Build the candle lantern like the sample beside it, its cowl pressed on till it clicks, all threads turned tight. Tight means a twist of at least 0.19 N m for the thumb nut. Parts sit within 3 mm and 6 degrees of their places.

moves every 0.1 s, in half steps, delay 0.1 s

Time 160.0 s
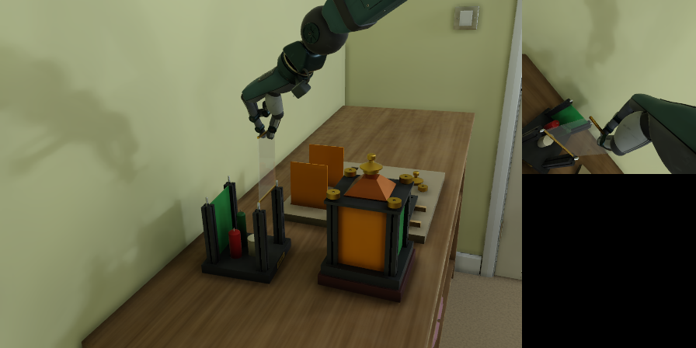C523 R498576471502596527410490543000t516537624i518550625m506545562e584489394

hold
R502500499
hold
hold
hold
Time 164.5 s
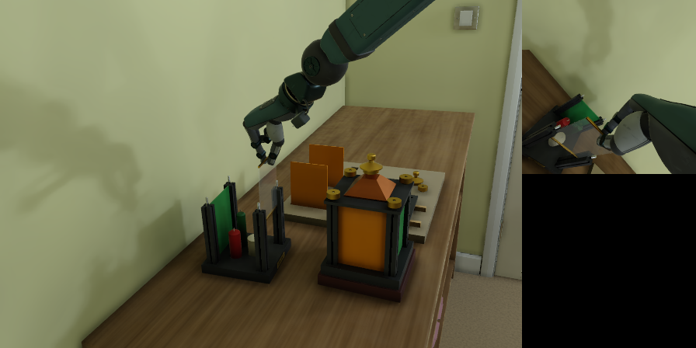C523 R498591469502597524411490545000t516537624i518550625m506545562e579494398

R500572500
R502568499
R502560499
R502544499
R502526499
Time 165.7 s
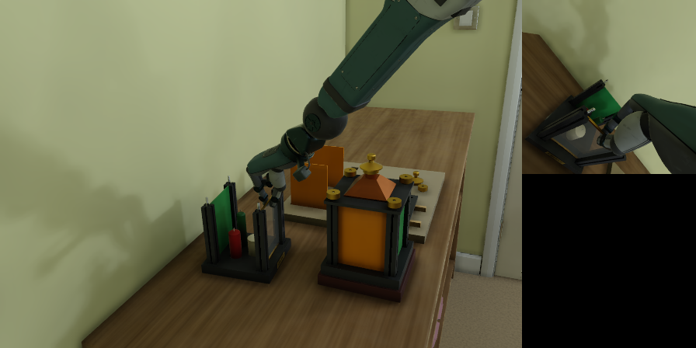C523 R498611469501597525411490545000t516538624i518551626m506545562e573502403

Rt500499500i500501500
Rt500497500i500503500
Rt500495500i500504500
Rt500491500i499512499m500499505
Rt500495500m500499504
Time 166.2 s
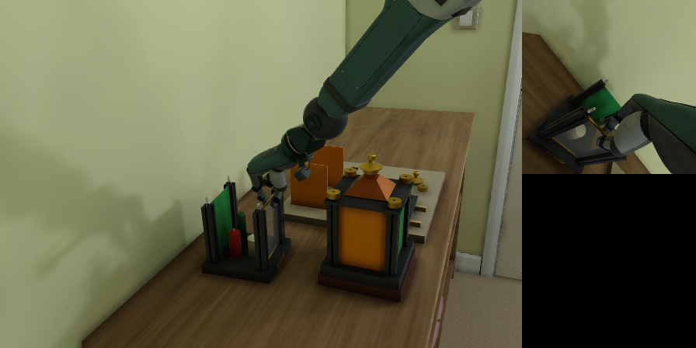C523 R498611469502597524411490545001t516534624i517555626m506545562e573502403

Rt499498500i498507500m500499508
R500498500i499501500m500500505
R500488500m500500504
R500478500m500500502
R500468500m500500502
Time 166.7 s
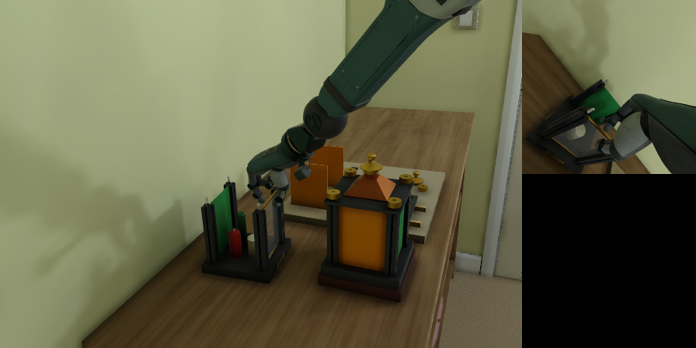C523 R498609469502597525411490545008t515531624i516563625m507544571e574501402

R501462502t500496500i499503500m500500502
R506452511497506502500m500500502
R510446523492514503500m500500502
R518462537488522507500i500501500
R524488547483530511500
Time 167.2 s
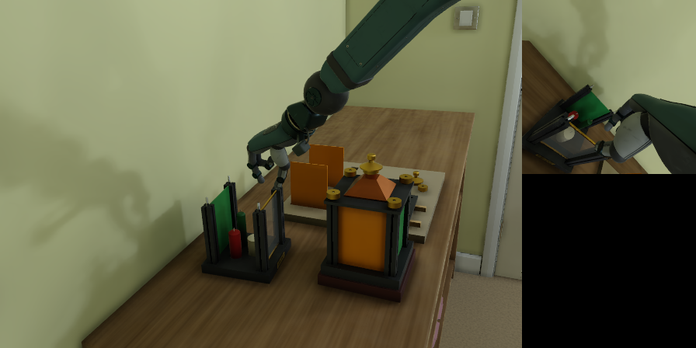C523 R499598472501598521415490551013t515527624i515566625m507544574e578497401

R527502555481532512500
R527504555484532512500
R528504554485534514500
R528504554485534514500
R528504554487534515500
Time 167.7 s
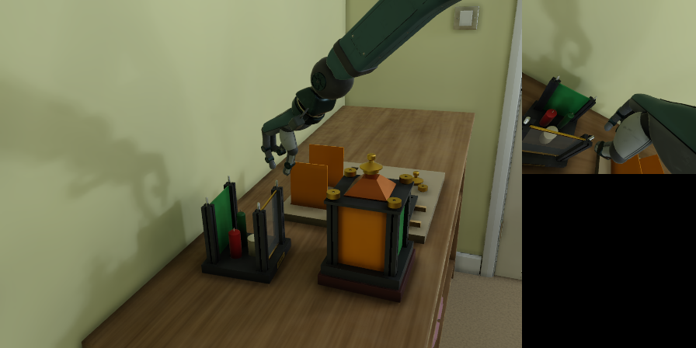C523 R506598485494600506435491576013t515527624i515566625m507544574e580501408

R530504553488532517500
R530502553489532518500
R530504553489532518500
R530504553490532520500
R530504553492532519500
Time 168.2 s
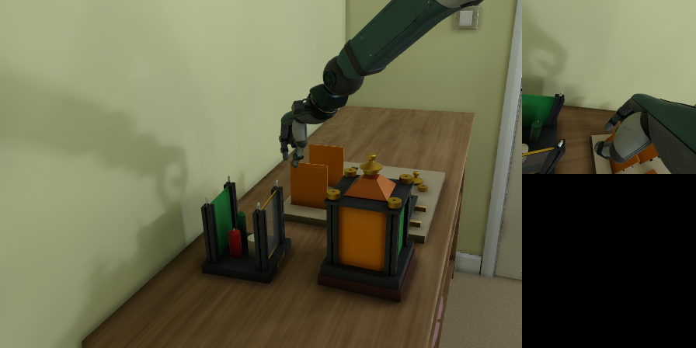C523 R512599499479598499462493592013t515527624i515566625m507544574e582505414

R531504554493532520500
R531504554494532522500
R532506556495532524500
R534506557495532524500
R535506559498530524500
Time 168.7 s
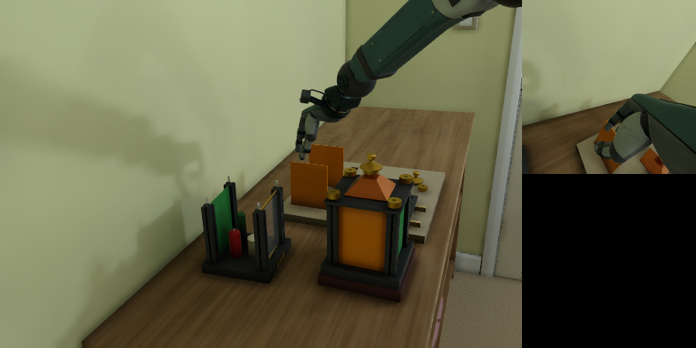C523 R519600513460592502492495600013t515527624i515566625m507544574e585509420

R536506558499530526500
R536506561502530526500
R537506562502528526500
R539508564503528528500
R540508565505526529500
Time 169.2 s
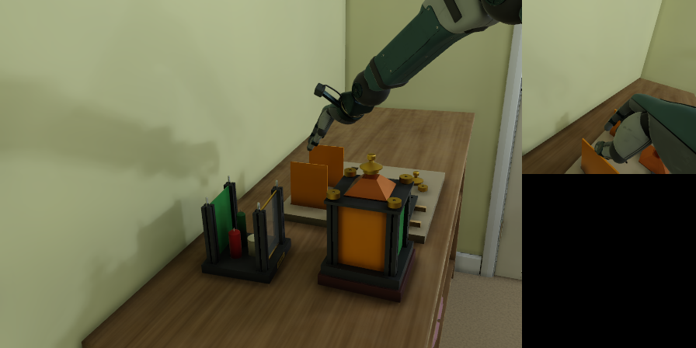C523 R527601529442580514519497598013t515527624i515566625m507544574e589516427

R539508568507526530500
R541508570509524528500
R541510570509522528500
R539512568509522528500
R530520550509516521500
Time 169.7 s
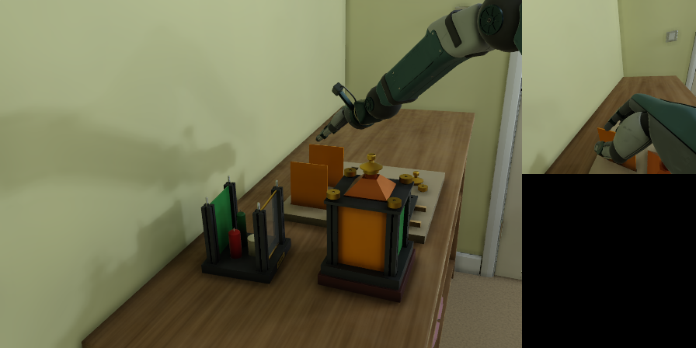C523 R536603548428561533541499591013t515527624i515566625m507544574e592529434

R520528530507508512500
R510520513
R504510505501502502500
hold
R502500499
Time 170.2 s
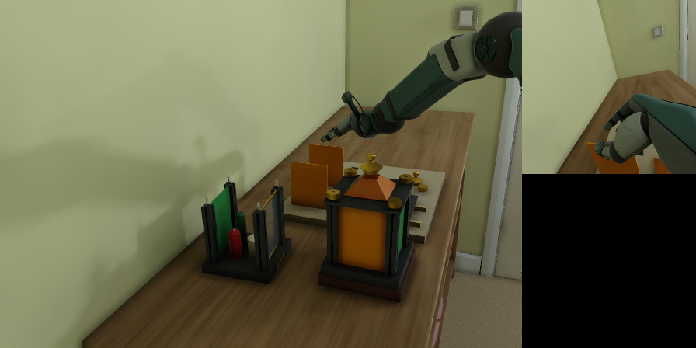C523 R539607554425554540547500588013t515527624i515566625m507544574e593536437

hold
hold
hold
R500514500
R498528501
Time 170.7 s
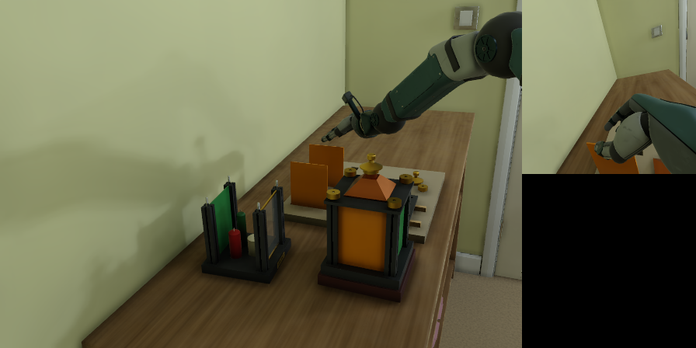C523 R540608554425554540547500588013t515527624i515566625m507544574e593536437

R498534501
R497530500500500500500
R499526498
R502522499
hold
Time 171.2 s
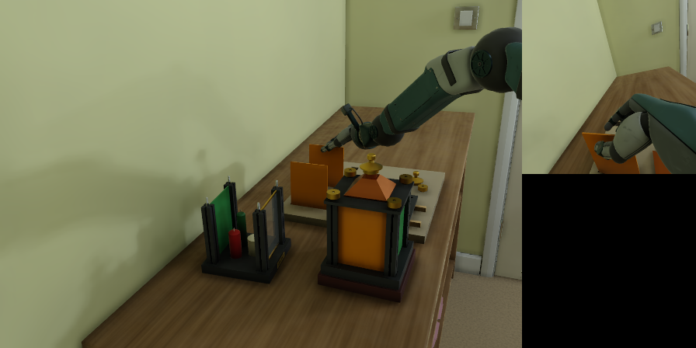C523 R539614554425554540547499589013t515527624i515566625m507543573e593542438

R502514499t500504500i500496500
hold
Rt500504500i500496500
Rt500504500i500496500
Ri500496500
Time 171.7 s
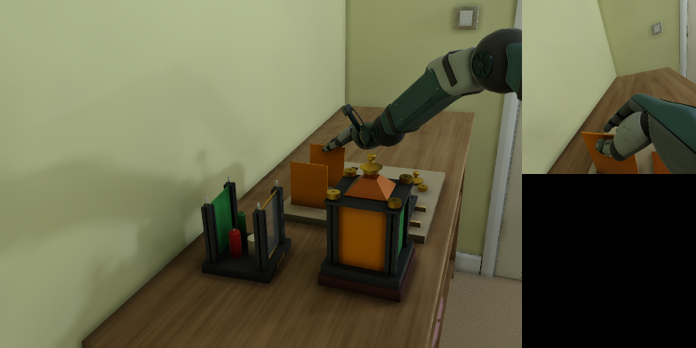C523 R540614554426554540546499589006t515531624i515562625m507543572e593542438

Rt500503500i500495500
Rt500503500i501495500
Rt500503500i501495500
Rt500504500i501495500
Rt500504500i500495500
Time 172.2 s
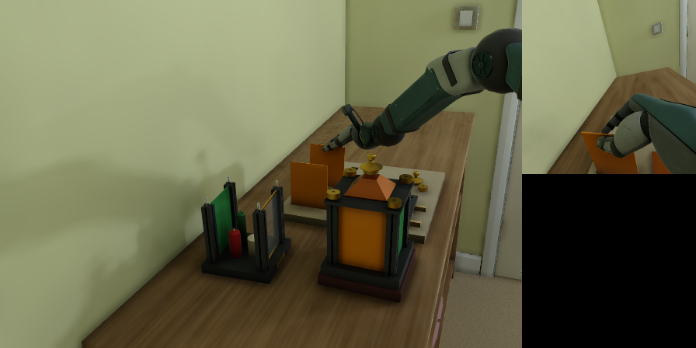C523 R540614554426554540546499589000t515536624i516555626m507543572e593542438

Rt500504500i500496500
Rt500502500i500498499
Rt500503499i501495498
Rt501507498i502492497m499500499
Rt501510496i502490496m499500497
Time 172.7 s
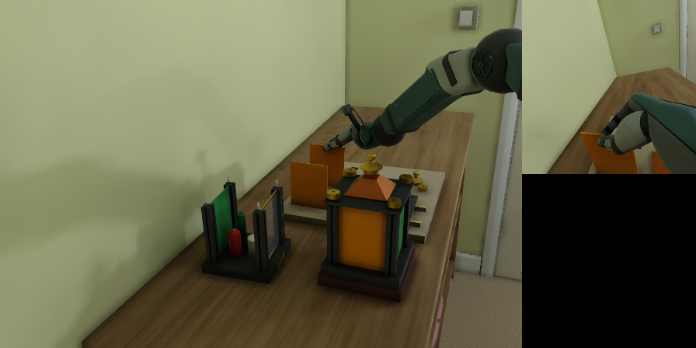C523 R540614554426554540547499589000t515537625i517550625m507543571e593542438

R496512498t501512496i501493497
Rt500512496m500500497
Ri500496498m500500497
hold
R502504499m500500497
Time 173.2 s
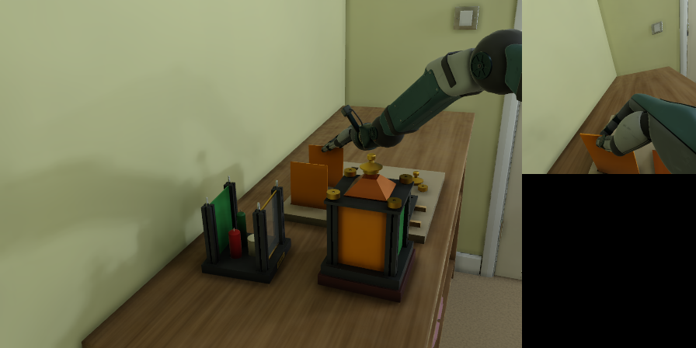C523 R539615554425554539546499589000t516535625i517548625m506544567e592542438

R502482499
R500454500m500500497
R498426497t501510497i501497499m500501498
R492414489500498500500t501507498i500500499
R480414477500496500500t501509497i500499499
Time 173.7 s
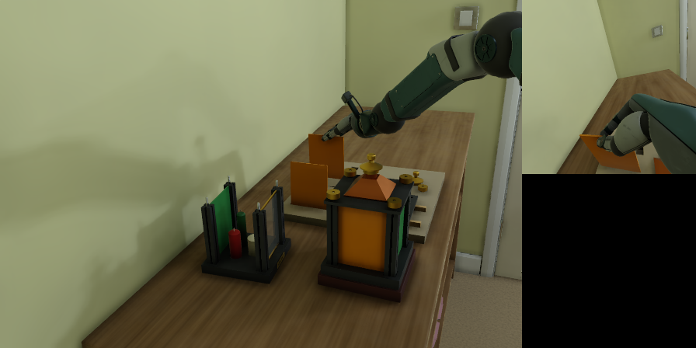C523 R539602553425554539546500589000t515536625i517549625m506545563e593532435

R469420466500494500500t502511497i500498499
R455428451500492500500t502512496i501497498
R445436441500490500500t502513496i501495498
R437444435500488500500
R435448431500488500500t502512496
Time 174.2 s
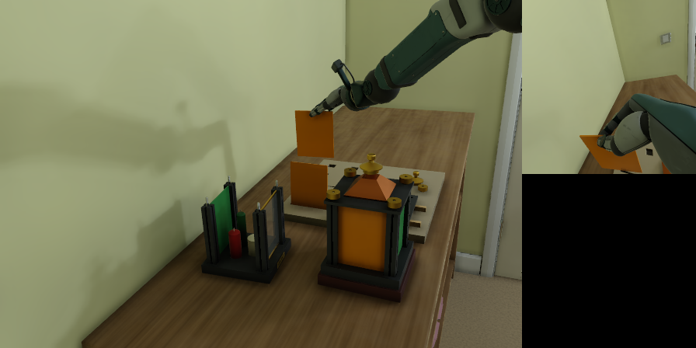C523 R527584540422554533539499592000t515537624i517549625m506545563e590514426

R435450429500488500500
R435450429500488500500
R437452435499488498500
R440456438499488498500
R449464446500490500500
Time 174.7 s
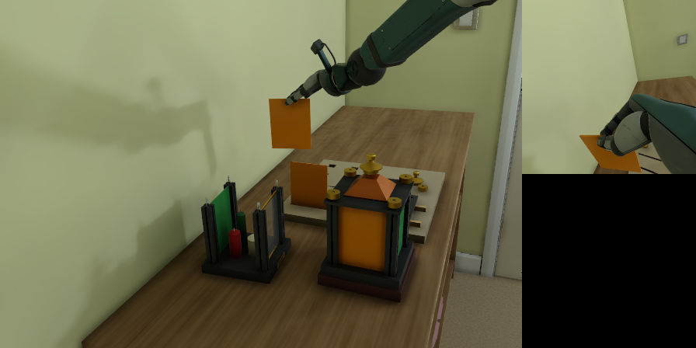C523 R511572522419554524529500596000t515537624i517549625m506545563e587503416

R458468454500492500500
R467476467500494500500
R475482474500494500500
R481490479
R484492482498496501500
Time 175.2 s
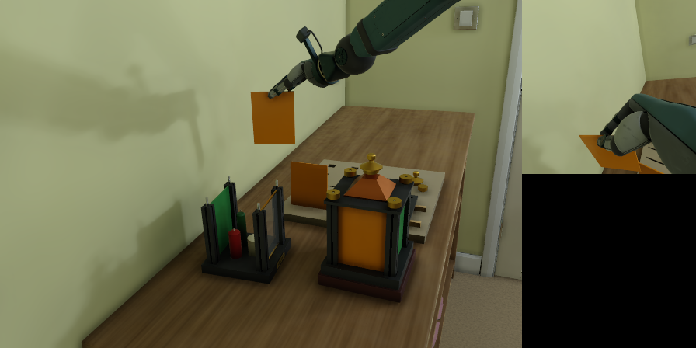C523 R504566514418554520523500597000t515537624i517549625m506545563e586499411

R489494488
hold
hold
hold
Rt503512496m500500499
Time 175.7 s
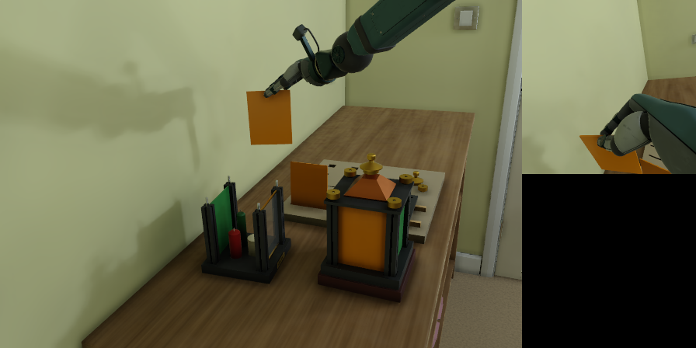C523 R502565512418554519523500597000t515537624i517549625m506545563e586499410

hold
hold
R500492500
R500484500
R500486500
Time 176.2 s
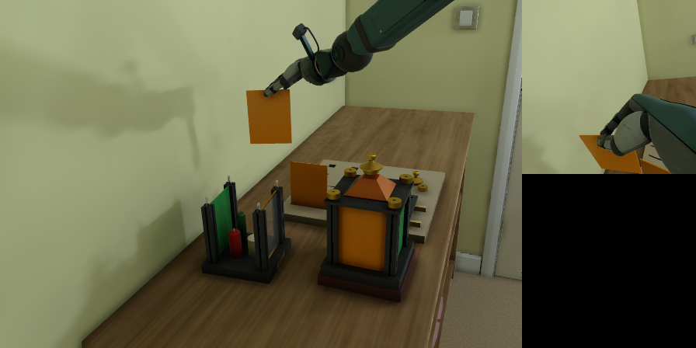C523 R502564512418554519523500597000t515537624i517549625m506545562e586498410

hold
R500498500500500500500
hold
hold
R502500499
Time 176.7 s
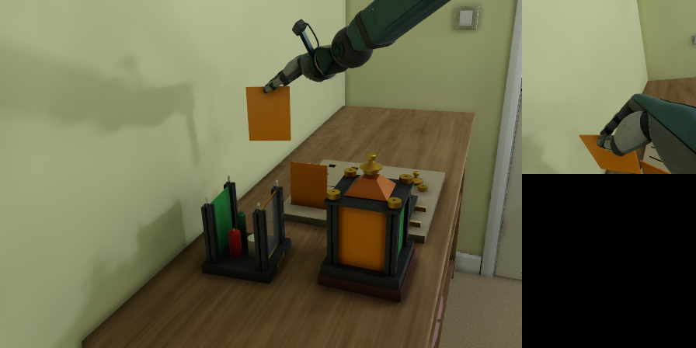C523 R502563512418554519523500597000t515537624i517549625m506545562e586498409

hold
B500500506
B500500516
B500500529
R499500498 B500500539
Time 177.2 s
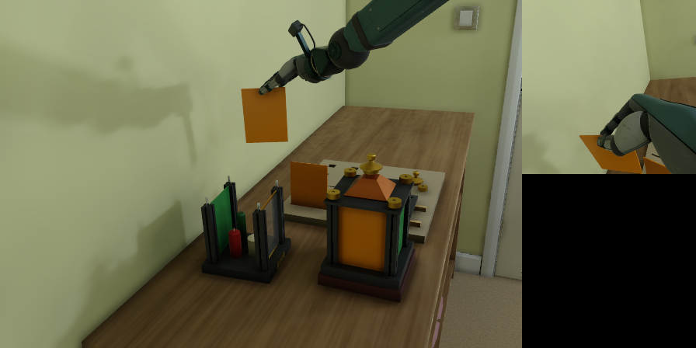C523 R496563507417554516519500598000t515537624i517549625m506545562e584498407

R499500498 B500500549
R499498498 B500500558
R499498498 B500500567
B500500573
R499500498 B500500577
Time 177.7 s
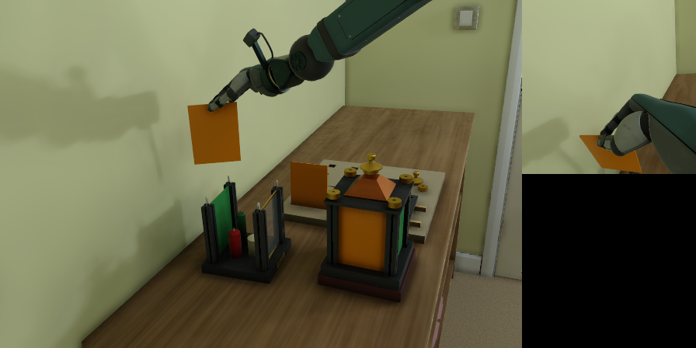C523 R468563472416554497496500600000t515537624i517549625m506545562e576498395

B500500580
B500500581
B500500581
B500500579
B500500575
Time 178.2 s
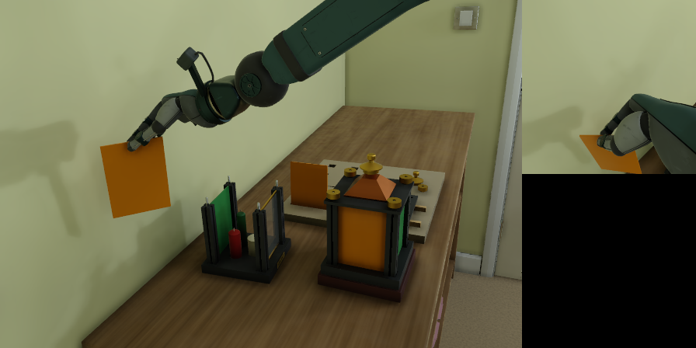C523 R444563419420554472467500595000t515537624i517549625m506545562e569498376

B500500568
B500500562
B500500553
R501500502 B500500544
B500500533
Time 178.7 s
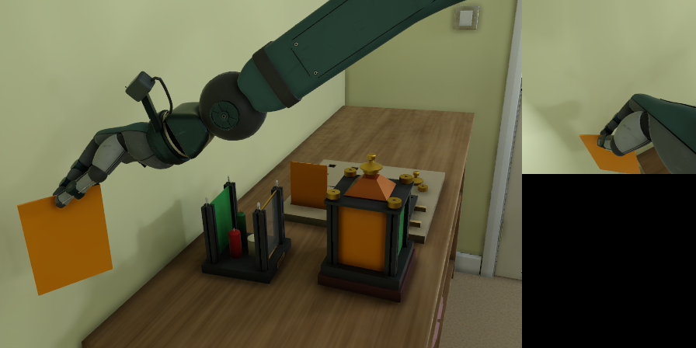C523 R436563376428554456448500585000t515537624i517549625m506545562e568498362

R501498502 B500500522
B500500510
R501500502 B505500502
B514500498
R499500498 B527500496
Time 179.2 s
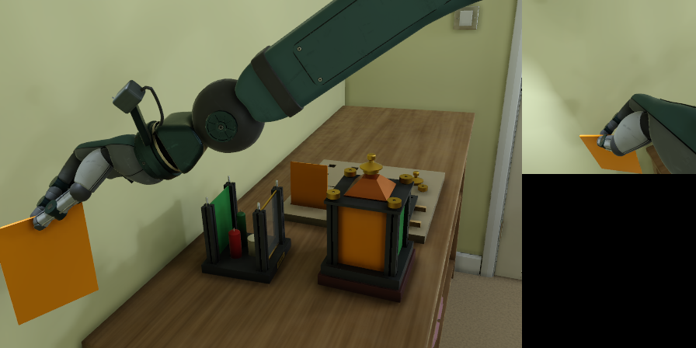C523 R435563368430553453445500583000t515537624i517549625m506545562e568498357

R498500494 B539500495
B549500494
B557500494
B563499493
B566499493
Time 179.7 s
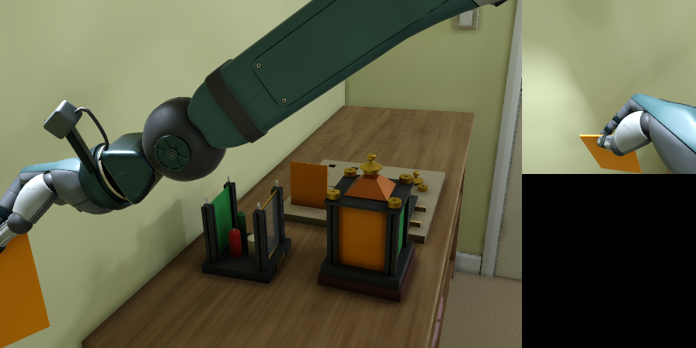C523 R424563347429554455447500585000t515537624i517549625m506545562e556498335

B567499494
B566500495
B562500494
B556500494
B547500494
